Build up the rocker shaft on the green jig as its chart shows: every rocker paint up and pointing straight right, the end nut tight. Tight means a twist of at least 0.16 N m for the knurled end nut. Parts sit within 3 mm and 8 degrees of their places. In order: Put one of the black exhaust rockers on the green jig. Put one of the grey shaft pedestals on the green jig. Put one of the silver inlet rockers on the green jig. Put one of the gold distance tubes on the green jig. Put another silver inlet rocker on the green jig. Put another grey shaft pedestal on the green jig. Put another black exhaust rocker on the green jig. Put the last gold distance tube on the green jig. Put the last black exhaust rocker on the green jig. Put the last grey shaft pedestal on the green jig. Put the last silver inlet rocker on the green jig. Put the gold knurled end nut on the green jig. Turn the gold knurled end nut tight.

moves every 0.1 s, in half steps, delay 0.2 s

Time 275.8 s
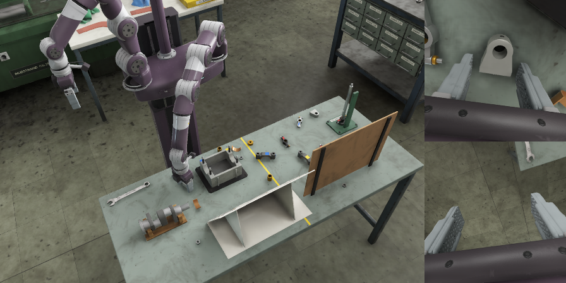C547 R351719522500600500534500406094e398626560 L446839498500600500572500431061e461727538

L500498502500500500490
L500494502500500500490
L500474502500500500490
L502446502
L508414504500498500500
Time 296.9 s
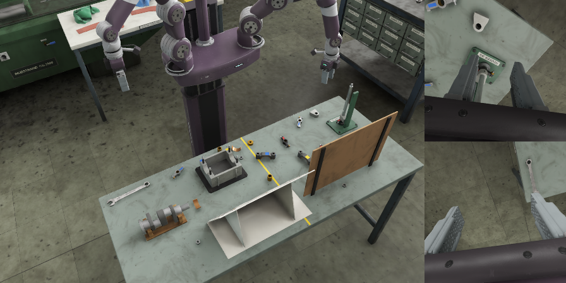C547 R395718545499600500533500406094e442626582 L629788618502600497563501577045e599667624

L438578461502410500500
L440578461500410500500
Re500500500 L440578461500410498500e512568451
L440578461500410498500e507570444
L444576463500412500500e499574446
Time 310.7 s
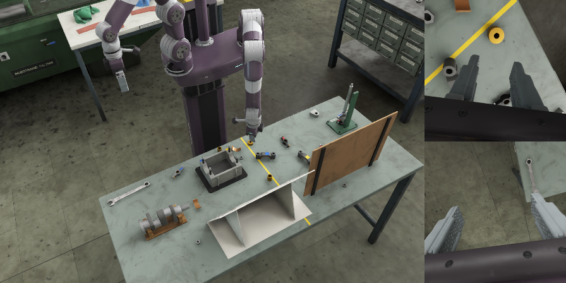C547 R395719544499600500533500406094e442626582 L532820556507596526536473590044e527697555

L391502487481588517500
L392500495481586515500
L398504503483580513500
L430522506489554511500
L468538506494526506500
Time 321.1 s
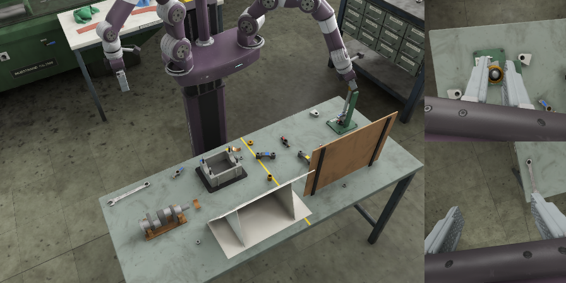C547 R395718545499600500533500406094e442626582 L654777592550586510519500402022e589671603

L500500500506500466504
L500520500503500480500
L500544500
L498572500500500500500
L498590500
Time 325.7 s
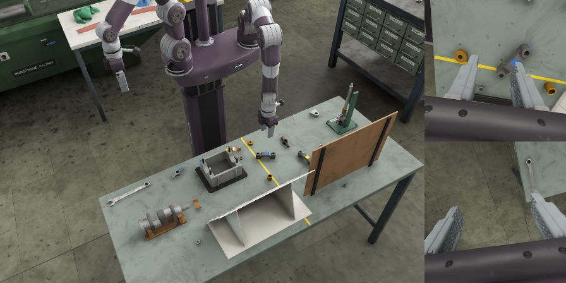C547 R395719544499600500533500406094e442626582 L544811553500600500550500413046e543686563

Re500498500 L411506518500494500500e422506510
L439504513498494500500e446502509
L468502510e472502503
L490500504e490500501
Le496500496
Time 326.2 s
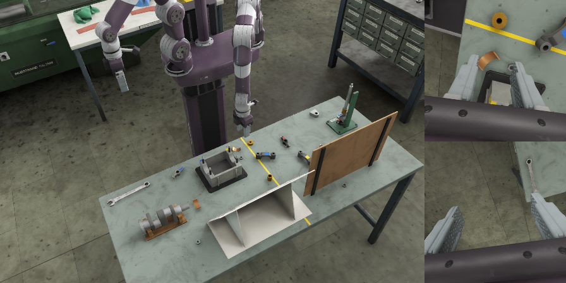C547 R394719545499600500533500406094e442626582 L517813557501600500556500417046e520688568

hold
hold
L500500502
hold
B499497500
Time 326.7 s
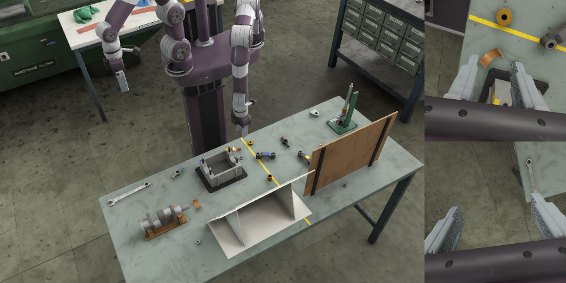C547 R395719545500600500533500406094e442627582 L516813557500600500556500417046e518688568

B497488500
B494475500
B490463500
B487454500
B486447500
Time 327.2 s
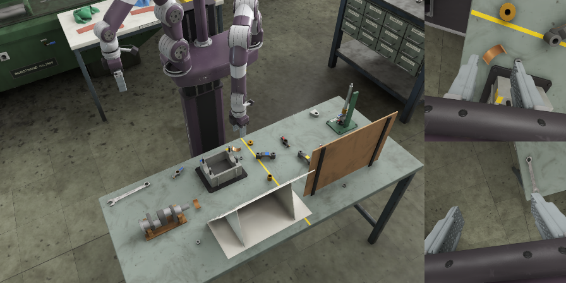C547 R392718544499600500533500406094e437627581 L512813556500600499556500417046e513688567

L496498502500500500500 B485444500
B485445500
B486449500
B489457500
B491467500
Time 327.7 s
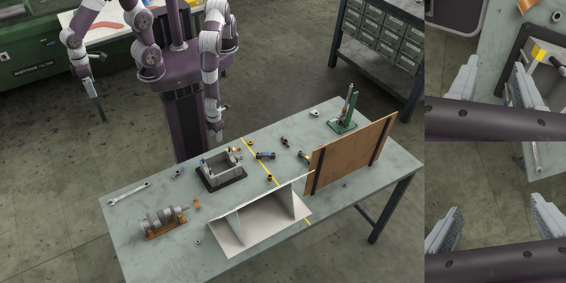C547 R360719537500600500533500406094e408627575 L482813550501600500556500417046e485688561

B494479500
hold
hold
hold
hold
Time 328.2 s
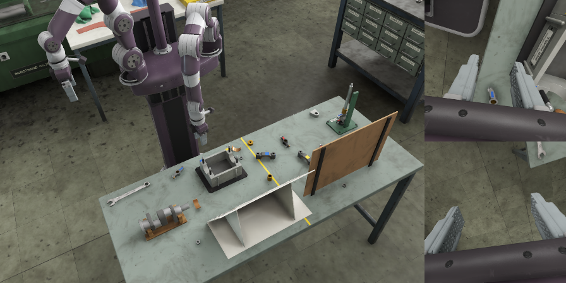C547 R345719534500600500533500406094e394627572 L466813547501600500556499417046e470688558

hold
hold
hold
hold
hold
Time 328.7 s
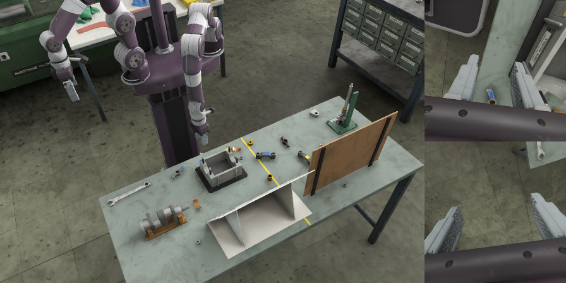C547 R346719534500600500533500406094e393627572 L467813546500600500556500417046e470688558

hold
L485506487
L467514472
L446524455
L431532439
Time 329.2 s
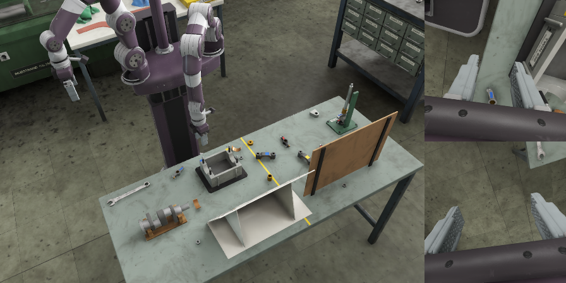C547 R346718534499600500533500406094e393627572 L466814545500600500556500417046e469688557

L422536430
L420536426
L420536428
L425534434
L439526447
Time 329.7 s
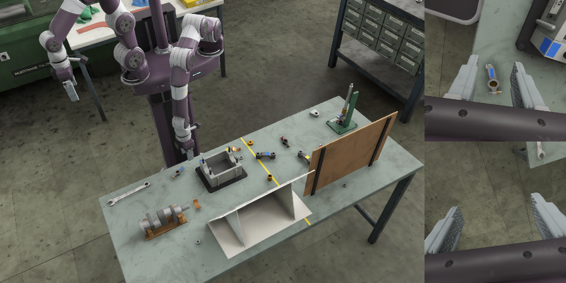C547 R346719534499600500533500406094e393627572 L447822529501600500556500417046e458701554

L458518464
L479508481
L494502494498500500500
L500498500
hold
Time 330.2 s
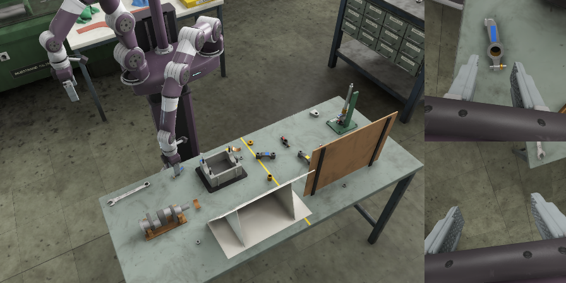C547 R346719534500600500533500406094e394627572 L433829516500600501556500417046e451716553

hold
hold
L504500502
hold
hold
hold
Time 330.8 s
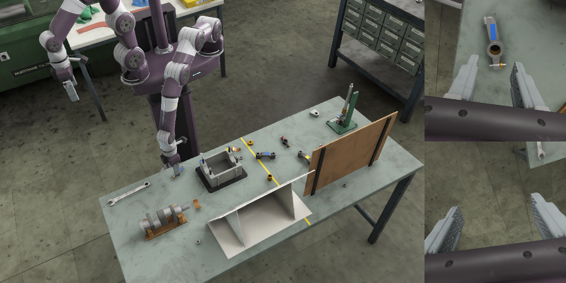C547 R346719534500600500533500406094e393627572 L433829516500600500556500417046e451716553

L504514506500504500500
L504532510500506500500
L504534510
L502528506
L502524502
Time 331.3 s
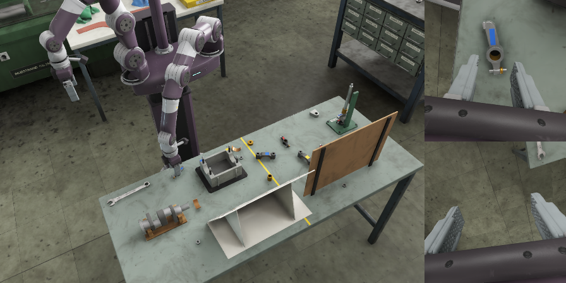C547 R346719534500600500533500406094e393627572 L434832517501600500554500416046e452719553

L502520502
L502510502
hold
hold
hold
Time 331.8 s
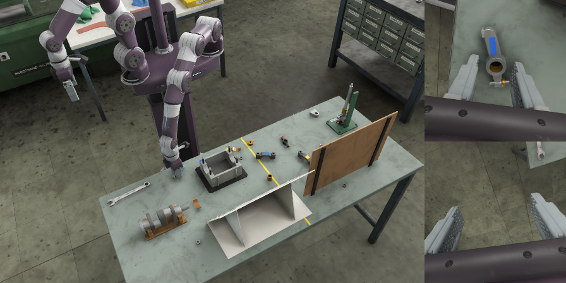C547 R346719534500600500533500406094e393627572 L434839517501600500554500416046e452725554

L500500502500500500460
L500500502500500500460
L502498502500500502471
L502498502
L502484502
L502460502
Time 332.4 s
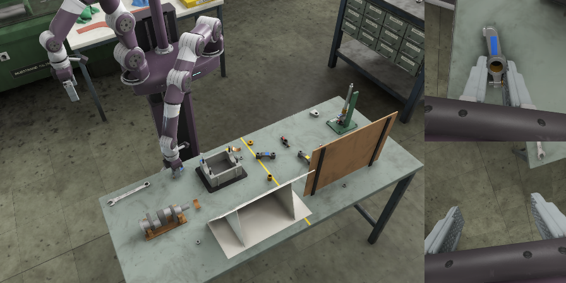C547 R346719534500600500533500406094e393627572 L434839517500600500554500416025e452725554

L512434507498494500500
L533412520500482498500
L562412535502468498500
L591432550502454500500
L607448559502446500500
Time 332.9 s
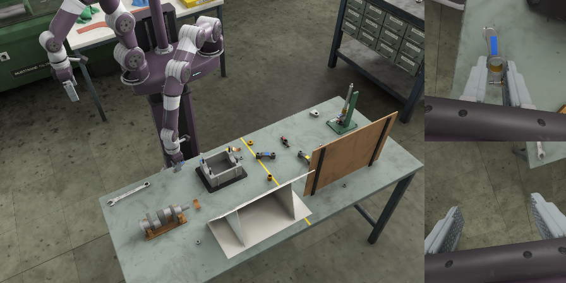C547 R346719534500600500533500406094e393627572 L437826519500600499559499419025e453710553

L611454562502444500500
L611456562502442498500
L611456562502442498500e577446522
L611456562502442498500
L613456562502442498500
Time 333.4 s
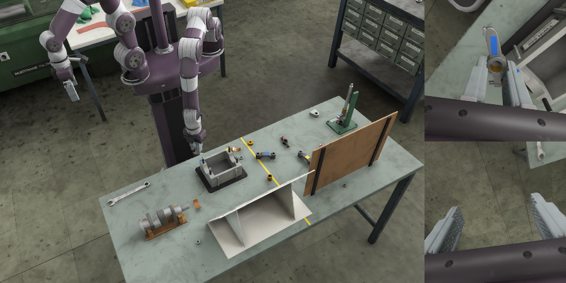C547 R346719534500600500533500406094e393627572 L464811534499600499590500456025e470688555

L613456562502442500500
L611456560502442500500
L611458560502440500500e589460554
L611458562502440500500e583462562
L613456564502442498500
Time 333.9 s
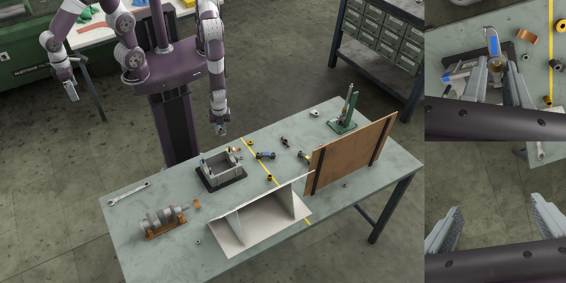C547 R346719534500600500533500406094e393627572 L491801548500600499600501503025e493675564

L613456562502442498500
L613458560502442500500
L613458560502442500500
L613458562502442498500
L613456560502442498500
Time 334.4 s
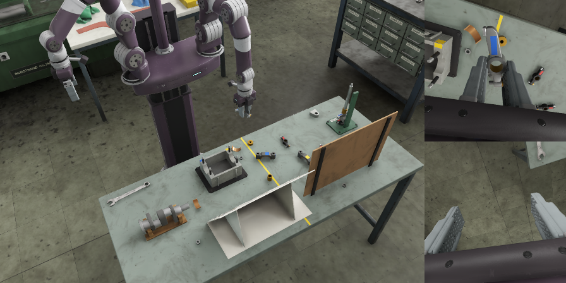C547 R346718534500600500533500406094e393627572 L524788566499600499581502559025e514664581

L613456560504442498500
L615458562504442498500
L615458560502442498500
L615456560502440498500
L613458560502442500500
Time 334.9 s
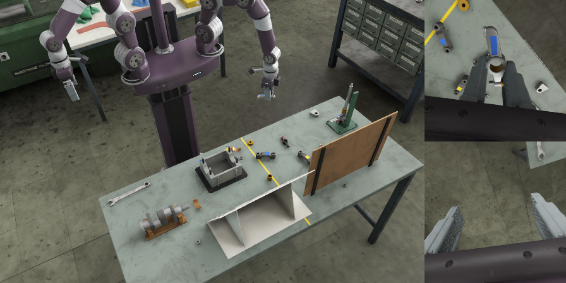C547 R346718534500600500533500406094e393627572 L554777583499600499540501592025e527658598

L609458559502444500500
L593464549502452498500
L570472539502464498500
L543482524502478498500
L519490511502490498500
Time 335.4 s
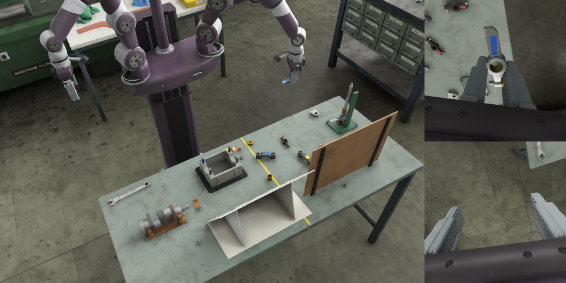C547 R346718534500600500533500406094e393627572 L581767597499600499493501600025e537659609

hold
hold
hold
hold
hold
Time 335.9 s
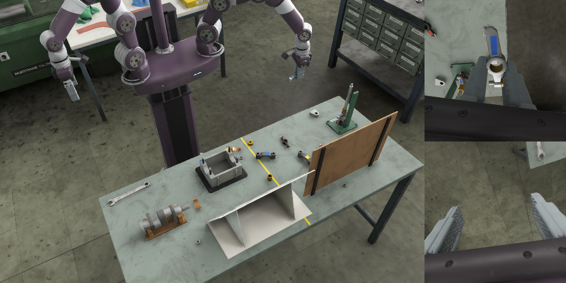C547 R346718534499600500533500406094e393627572 L588764601500600500480500598025e539660610

L498498498
hold
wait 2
B501503500
B505511500
B510522500
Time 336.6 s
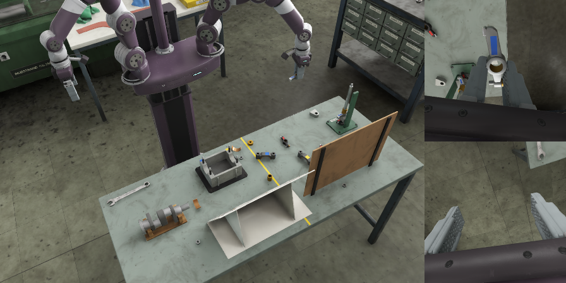C547 R346718534499600500533500406094e393627572 L588764601500600500480500598025e539660610

B515533500
B519543500
B523551500
B525556500
B526558500
